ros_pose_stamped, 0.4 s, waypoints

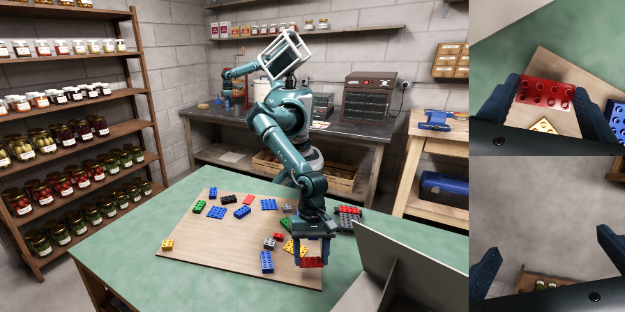R 396 -308 218, 0 0 -100, 0 100 0, 110. L 17 804 61, -2 27 -96, 99 11 1, 63. Base. Camera 136 1304 597, 13 -90 -41, -99 -13 -5
right_pose: {position: {x: 0.3963, y: -0.3084, z: 0.2183}, orientation: {x: 0.000, y: -1.000, z: 0.000, w: 0.000}}
right_gripper: {position: 0.1100}
left_pose: {position: {x: 0.0170, y: 0.8037, z: 0.0612}, orientation: {x: -0.659, y: -0.740, z: -0.094, w: 0.100}}
left_gripper: {position: 0.0627}
base: {forward: 0.0000, left: 0.0000, turn_left: 0.000}

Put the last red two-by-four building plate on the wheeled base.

right_pose: {position: {x: 0.3961, y: -0.3085, z: 0.2183}, orientation: {x: 0.000, y: -1.000, z: 0.000, w: 0.000}}
left_pose: {position: {x: -0.0767, y: 0.6888, z: 0.0722}, orientation: {x: -0.716, y: -0.684, z: -0.101, w: 0.093}}
left_gripper: {position: 0.0529}
